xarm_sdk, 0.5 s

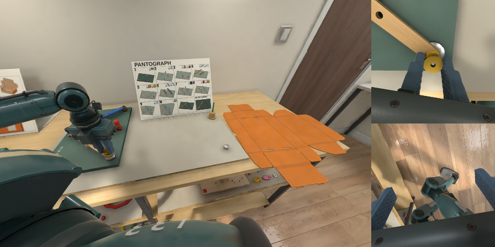R 247 -431 112, 0 0 -100, -84 -55 0, 110. L 258 411 72, 0 0 -100, 39 -92 0, 25. Base. Camera 108 34 423, 72 31 -63, 40 -92 0
right.set_servo_cartesian([247.3, -430.8, 111.7, -179.9, 0.1, -56.8])
right.set_gripper_position(850)
left.set_servo_cartesian([258.1, 411.4, 71.7, -180.0, -0.1, 23.1])
left.set_gripper_position(190)
base.move(0.0, 0.0, 0.0)

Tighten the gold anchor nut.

right.set_servo_cartesian([247.4, -430.7, 112.1, -179.9, 0.1, -56.8])
left.set_servo_cartesian([258.0, 411.3, 71.6, -179.6, -0.4, -43.5])
left.set_gripper_position(119)
base.move(-0.1, 0.2, 0.0)
